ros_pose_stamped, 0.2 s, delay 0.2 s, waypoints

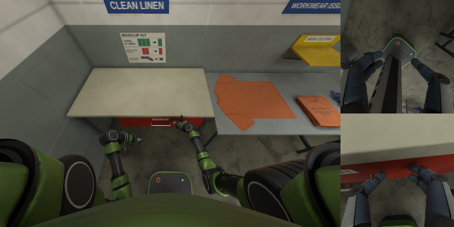R 595 -79 798, 70 0 -72, -1 -100 0, 48, tips 0 -33 146, 12 32 147, -12 32 147. L 319 247 924, -12 -4 -99, 57 -82 -3, 61, tips 0 39 146, 12 -38 147, -12 -38 147. Base. Camera 101 1 1707, 54 0 -84, 1 -100 0
right_pose: {position: {x: 0.5952, y: -0.0792, z: 0.7981}, orientation: {x: 0.927, y: -0.004, z: 0.376, w: 0.000}}
right_gripper: {position: 0.0482}
right_thumb: {thumb_x: 0.0000, thumb_y: -0.0331, thumb_z: 0.1456}
right_index: {index_x: 0.0115, index_y: 0.0323, index_z: 0.1468}
right_middle: {middle_x: -0.0115, middle_y: 0.0322, middle_z: 0.1469}
left_pose: {position: {x: 0.3193, y: 0.2475, z: 0.9242}, orientation: {x: 0.952, y: 0.298, z: -0.063, w: 0.001}}
left_gripper: {position: 0.0606}
left_thumb: {thumb_x: 0.0000, thumb_y: 0.0392, thumb_z: 0.1457}
left_index: {index_x: 0.0115, index_y: -0.0385, index_z: 0.1466}
left_middle: {middle_x: -0.0115, middle_y: -0.0385, middle_z: 0.1467}
base: {forward: 0.0000, left: 0.0000, turn_left: 0.000}

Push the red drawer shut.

right_pose: {position: {x: 0.5435, y: -0.0794, z: 0.8131}, orientation: {x: 0.925, y: 0.003, z: 0.380, w: -0.003}}
right_gripper: {position: 0.0495}
right_thumb: {thumb_x: 0.0000, thumb_y: -0.0334, thumb_z: 0.1456}
right_index: {index_x: 0.0115, index_y: 0.0334, index_z: 0.1474}
right_middle: {middle_x: -0.0115, middle_y: 0.0310, middle_z: 0.1469}
left_pose: {position: {x: 0.3191, y: 0.2474, z: 0.9244}, orientation: {x: 0.952, y: 0.298, z: -0.062, w: 0.001}}
left_gripper: {position: 0.0605}
left_thumb: {thumb_x: 0.0000, thumb_y: 0.0394, thumb_z: 0.1458}
left_index: {index_x: 0.0115, index_y: -0.0385, index_z: 0.1465}
left_middle: {middle_x: -0.0115, middle_y: -0.0378, middle_z: 0.1470}
base: {forward: 0.0005, left: 0.0008, turn_left: -0.001}
